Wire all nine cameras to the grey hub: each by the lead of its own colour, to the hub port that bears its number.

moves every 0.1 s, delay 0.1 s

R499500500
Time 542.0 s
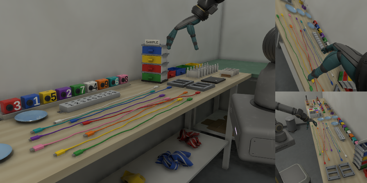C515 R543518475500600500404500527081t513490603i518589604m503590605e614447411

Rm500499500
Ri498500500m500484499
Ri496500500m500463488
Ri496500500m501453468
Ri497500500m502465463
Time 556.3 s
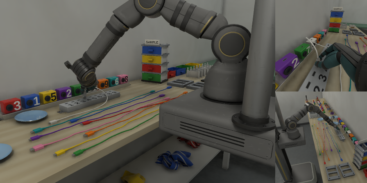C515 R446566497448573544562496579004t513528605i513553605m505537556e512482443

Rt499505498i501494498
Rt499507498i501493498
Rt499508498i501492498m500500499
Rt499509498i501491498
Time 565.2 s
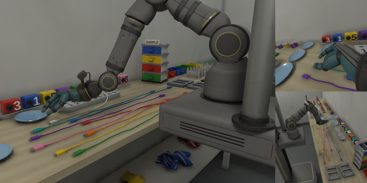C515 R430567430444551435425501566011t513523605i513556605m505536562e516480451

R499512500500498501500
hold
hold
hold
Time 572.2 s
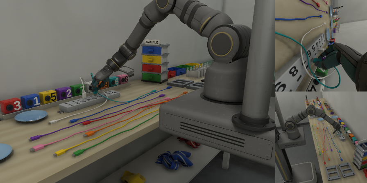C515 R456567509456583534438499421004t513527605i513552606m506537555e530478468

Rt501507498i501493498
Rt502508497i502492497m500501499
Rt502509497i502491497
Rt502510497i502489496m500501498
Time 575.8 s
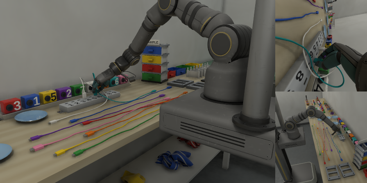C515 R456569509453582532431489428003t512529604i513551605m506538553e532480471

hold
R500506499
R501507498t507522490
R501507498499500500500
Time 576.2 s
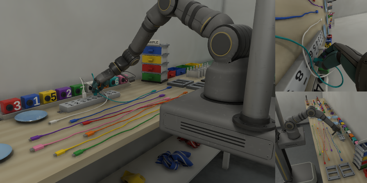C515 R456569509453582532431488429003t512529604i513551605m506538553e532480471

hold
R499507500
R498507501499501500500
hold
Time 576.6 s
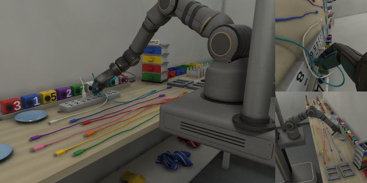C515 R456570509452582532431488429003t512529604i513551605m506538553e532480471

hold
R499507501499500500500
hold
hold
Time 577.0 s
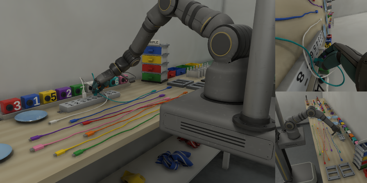C515 R456570509452582532431487429003t512529604i513551605m506538553e532480471

R499507500499500499500
Rt508521491
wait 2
R499503501t507516494i503484494
R499500501500500500500t502506499i501494499
R500499501t500499500i500501500
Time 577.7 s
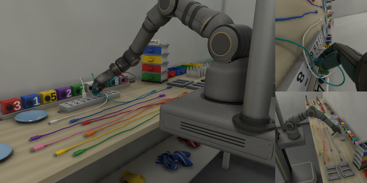C515 R456570509452582531431487429003t513529604i513551605m506538553e532481471

R501498500t500499500
R504493498500501500500t500498500i500501500
R508485495501502500500t500498500i500502500
R518471490503505501500t500498500
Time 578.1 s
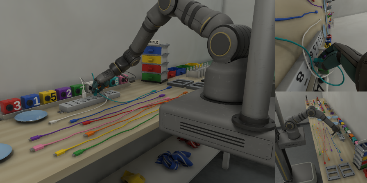C515 R456569509452582531431487429007t512527604i513554605m506538553e533480471

R528458486505508501500i500501499
R541450487507513502500t500498500m500499502
R551450493508517502500t500498500m500499506
R561458505508521502500m500498506
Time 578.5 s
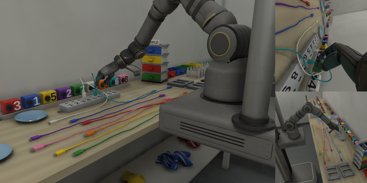C515 R463558506454580539426489434009t512525604i513555605m506538553e539467465

R567469519509524502500i499501501m500499506
R570481532508526501500m500500502
R571490540508527501500m500500502
R571497546506529501500i500499500m499500502
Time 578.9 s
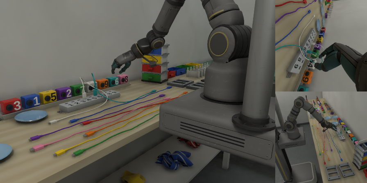C515 R482547510463574556412492452010t512523604i512557606m506536560e551455454

R570502549506531501500t500499501
R568507552505533500500m500501501
R566511554504535499500m500501501
R563516555503537498500t501500500
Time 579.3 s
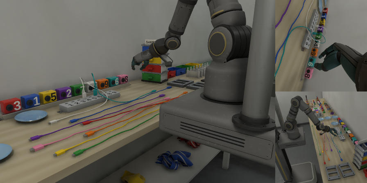C515 R504546525482570569402493482011t512523605i513556606m505536562e556453453

R561520556503538497500
R559525556503540496500
R557528556502540495500
R551533551502538495500
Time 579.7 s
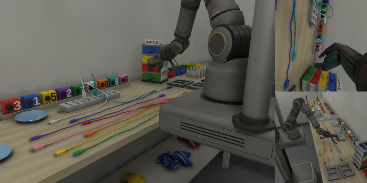C515 R525552542512568573402495521011t513523605i513556606m505537562e554456459

R543536544502533495500
R531538532502524496500
R520536522501516497500
R510529512
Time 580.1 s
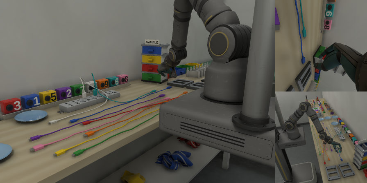C515 R541564557543565563418499557011t513523605i513556606m505537562e543469469

R504521506
R500512502
hold
hold
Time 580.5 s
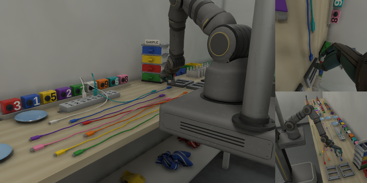C515 R543570560546565561421500561011t513523605i513556606m505537562e541473472

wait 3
R500500500
hold
hold
R499503502t500499500i500501500
R498506505
R496511509500501500500
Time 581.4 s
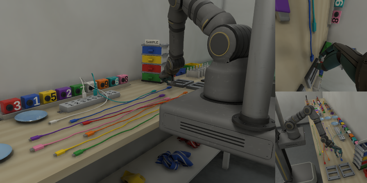C515 R543571560546565561420500561012t513522605i513556606m505537562e540474472

R496514512
R497516511
R498516509
R499513506
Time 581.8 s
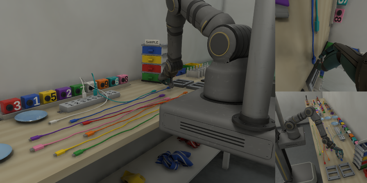C515 R542575563547564560421500561013t513522605i513557606m505537562e539478474

R499510503
R500506501
hold
hold
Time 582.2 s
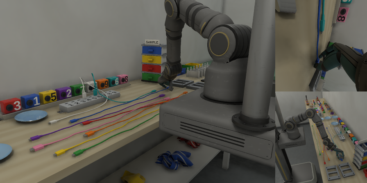C515 R542578564547564560421500561013t512522605i513557606m505537562e538482476

hold
R501501501t501506500i501494500
hold
Rt501506500i501493500
Rt501506500i501492500
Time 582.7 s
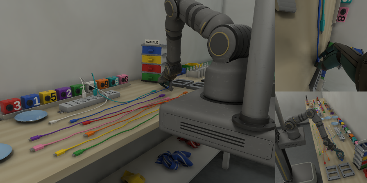C515 R542578564547564561421500561007t512526605i513554606m505537562e538482476

R501500501i501492499
R501496500t501504499i501493498
R498485497500502503500t501508497i502490496m500500498
R493472491500503506500t501511496i502489496m500500497
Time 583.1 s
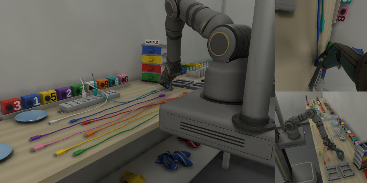C515 R542578564547565560421500561005t513526605i513551606m505537562e539482476

R482460481500506513500t501508497i501494498
R473454470499509519500t500506498i500495498m500500497
R463454459499512524500
R456457451498513527500i501493498m500500497
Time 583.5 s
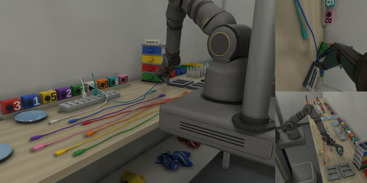C515 R536566558541571557426489566005t513527604i513551606m505537559e540473470

R452462445497514529500t501508498
R449465443497514530500t501509498i501491498m500500497
R449467442496515530500t501510497i501490497
R449468442496515530500t501511497i502489497m500500498
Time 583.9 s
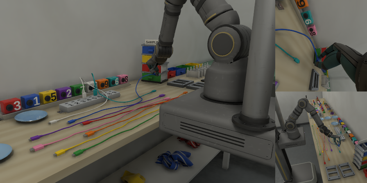C515 R521555541525582551443471577004t513527605i513551606m505537556e541460457

R448471441495516529500t501512496i502488496m500501498
R447474441494516529500
R446480440494516528500
R445485440494517528500t501509497i502490496m500500499
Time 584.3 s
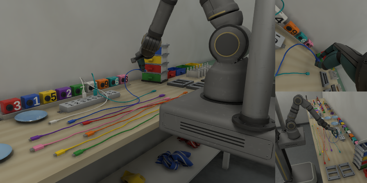C515 R504546523506590544467460586004t513528604i513551606m505538553e543453444

R444491440493517528500t501508498i502491497
R443494440493518528500t501508498i501493498
R442497439492518528500t501507498i500494498m500500501
R442499439492519527500t501508498i500492498
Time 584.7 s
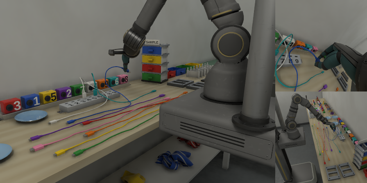C515 R486542504486591539496461592005t513527604i513551606m505538553e542452437

R442501439492519526500t501509497i501491497e474512493
R442502440493520526500t501510497i502490497
R441504443493520526500t501511496i502489496m500500499
R439509447493521526500t501512496i502488496
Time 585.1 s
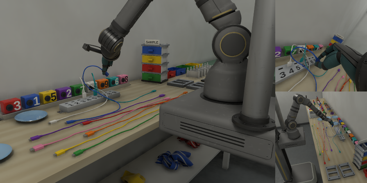C515 R467542486468587536525471592005t513527604i513551606m505538554e535455434

R439518459493521525500
R440529473493521525500t501511497
R446538491494519522500
R452544505495517519500
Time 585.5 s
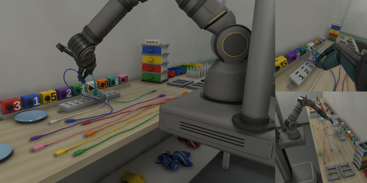C515 R448548473454580539551487585005t512527604i513551606m505538553e522465432

R462542514496512514500
R471536518498507509500
R481525516499503505500
R488516512500501503500
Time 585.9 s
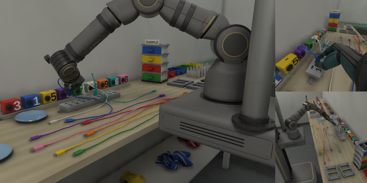C515 R436560476449574543563499578005t512527604i513551606m505538553e510481434

R494508507t501510497i501491497
Rt501507498i500494498
Rt501506499i500495499m500500501
Ri501495499m500499502
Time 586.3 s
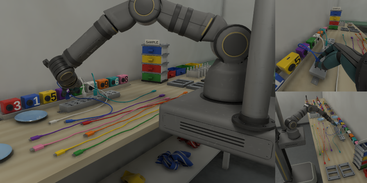C515 R433563478448573543564500577005t512527604i513551606m505538553e508487434

Rm500499503
Ri501493498
hold
hold
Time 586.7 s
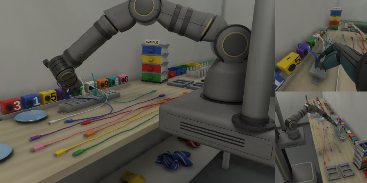C515 R433563478447573543563500577005t513527605i513552606m505537555e508487435

hold
hold
R501499501
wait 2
R500501502502500502500
R499502502504501505500
R498503502506501507500
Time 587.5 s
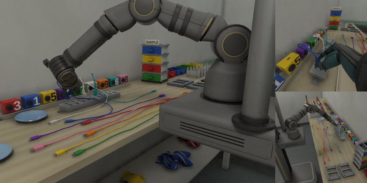C515 R433563479447573543563500577005t513527605i513551606m505537556e508487435

R498502502507501508500
R498503502507501508500
R498503503507501508500i501495498m500500501
R498503503507501508500
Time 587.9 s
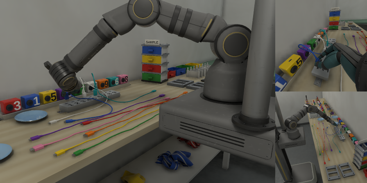C515 R433564479442566549564500577005t513527605i513551606m505537556e507489433

R497503502507501507500
R499504502505501505500t501505498
R499504501
R500504501
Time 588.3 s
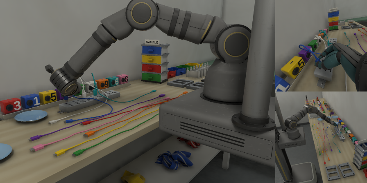C515 R432565480438558554565499576005t513527605i513552605m505537557e506492431

R500505501
R501505501
R501504501
R501502501498500498500
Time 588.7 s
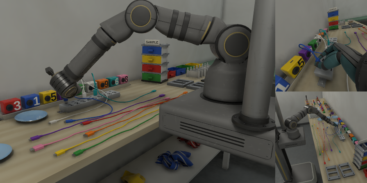C515 R431566480438556554565499576005t513527604i513552605m505537557e505493431

R501501501496500496500
R501500501494500494500
R500499500493500493500
R500499500493500492500
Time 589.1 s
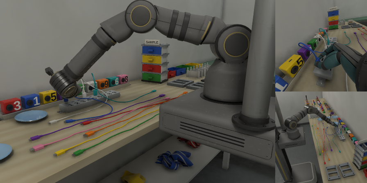C515 R432567480440560553565499576005t514527604i513552605m505537557e505493431

R500499500493500492500
R501499500493500492500
R501499501493500492500
R501499501493500492500t499505499i500495499
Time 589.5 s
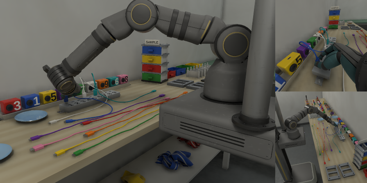C515 R432567480445568548565499576005t514527604i513552605m505537557e506492434

R501499501493500492500
R500499501
hold
Rt500506499i501494499
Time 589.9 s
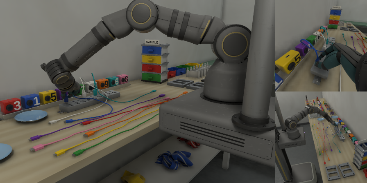C515 R432567480451576543565499576005t513527604i513552606m505537557e506492436

R500500501t500507498i501493498
Rt500505499i501494499
Rt499505499
hold
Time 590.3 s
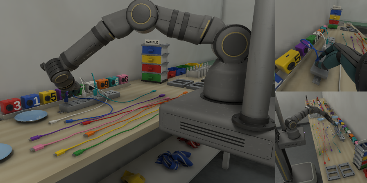C515 R432567480452577543566499576004t513527604i513552606m505537557e506493436

Rt500507498i501493498
Rt500510497i501490497m500500499
R499501502500499499500t501516494i503484494
R498501502501498499500t502523490i504477490m500501498
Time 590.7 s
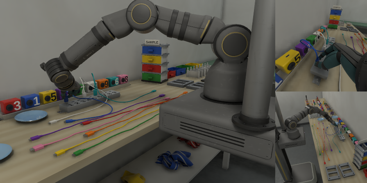C515 R432567480452577543565499576004t513527605i513551606m505537556e506493436

R498502502t502524490i504476489
R499502501501498499500m500501498
R503502499501498499500
R506502496501498499500
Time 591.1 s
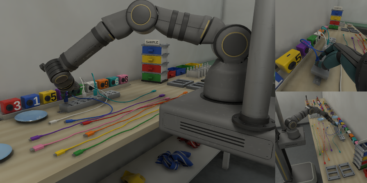C515 R431567480452577543564498577003t513529604i514551606m505538554e506493436

R506503496
R504503498501499499500
R498503502501499499500
R494503505501499499500
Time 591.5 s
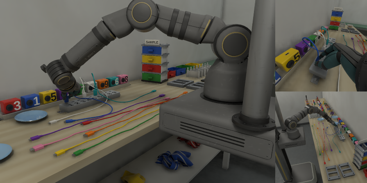C515 R433568479452577543563496578003t514529604i514551606m505538554e506492435

R494503506501499499500
R497504504
R502504500501499499500
R506504496
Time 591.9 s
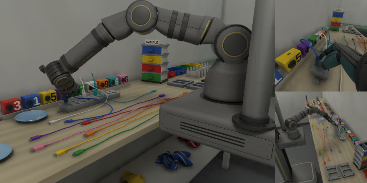C515 R431568480452576543562495578003t514528604i514551606m505538554e506494435

R507504496500499499500
R504505498500499499500
R499505502500499499500
R495504505500499499500
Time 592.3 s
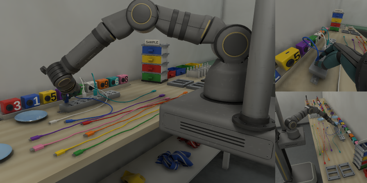C515 R433568479452576543561493579003t515528604i514551606m506538554e506492435

R495505505500499499500
R497505503500499499500
R501505500t499523490m500500499
R503505499
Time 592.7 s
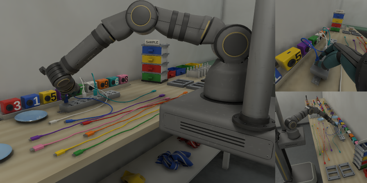C515 R432568480452576543560493579003t515529604i514551606m505538554e505494435

R502505499500500499500
hold
R500505501
hold
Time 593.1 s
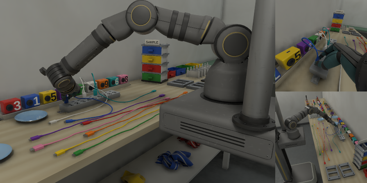C515 R432569479452576544560492580003t514529604i514551606m506538553e505494435

hold
hold
R501504501500499500500
R502504500
R502505500
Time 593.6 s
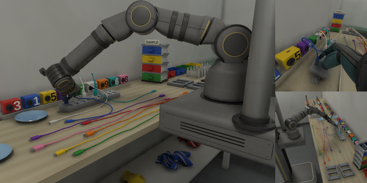C515 R432569479453576544560492580003t514529604i514551606m506538553e505494435

R502505500500500499500
R499505502500500499500
R497505504
R497506504500499499500
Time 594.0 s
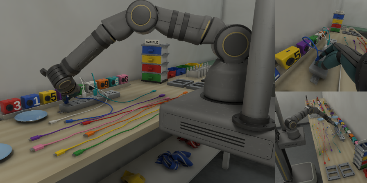C515 R432569479452576544560491580003t514529604i514551606m506538553e505494435

Rt498523490i504475488
R500506502
R501506501500500499500
R501507501
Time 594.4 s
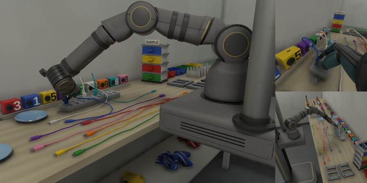C515 R432569480452576544559490580003t514529604i514551606m506538553e505494435

R500507501500500499500
hold
hold
hold
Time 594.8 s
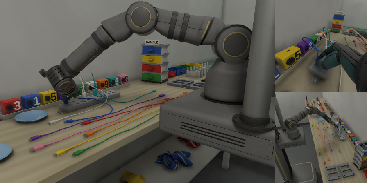C515 R432569479453576545559490580003t514529604i514551606m506538553e505495435

R500503502t499512496i502487495
R499500502500500500500t501500500i500499500
R499499501t500499500i500501500
R500497501t499499500i499501500
R504492498500499499500t500498500i500501500
R509485493500498497500t500498500i500502500e505480494
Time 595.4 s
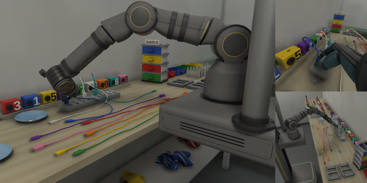C515 R432569480453576545559490580007t514527604i513554606m506538553e505494434

R517474487500495493500t499496500i500504499m500498503
R526462481501491487500i500503499m500498506
R537454482502486481500i499501499m500499507
R547451486502481475500i499500500m500500505
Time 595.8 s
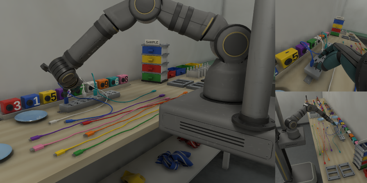C515 R437561475456579542553485584011t514523604i514557605m506536557e508486433

R556457499503479471500t499500500m500500502
R562465512503478468500m500500502
R566476525503478467500
R568485535503478466500
